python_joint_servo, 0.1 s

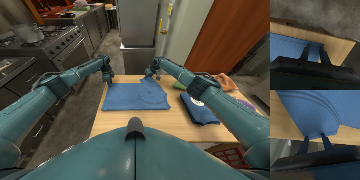R joints 69 9 -70 34 68 -57 -7, 693 -110 820, 36 21 -91, -50 87 0, 43. L joints 70 18 -74 46 69 -83 -64, 609 194 817, 0 0 -100, 100 0 0, 32. Torso joints 392. Base. Head 0 49. Camera 107 0 1317, 66 0 -75, 0 -100 0
right.servo_j([1.199, 0.149, -1.222, 0.598, 1.185, -0.997, -0.127])
right.gripper.move(0.043)
left.servo_j([1.215, 0.317, -1.290, 0.798, 1.213, -1.451, -1.118])
left.gripper.move(0.032)
torso.move(0.392)
base.move(0.000, 0.000, 0.000)
head.move(0.001, 0.851)

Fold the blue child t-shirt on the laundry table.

right.servo_j([1.199, 0.136, -1.219, 0.572, 1.188, -0.991, -0.142])
left.servo_j([1.211, 0.314, -1.290, 0.791, 1.211, -1.445, -1.123])
head.move(0.002, 0.851)
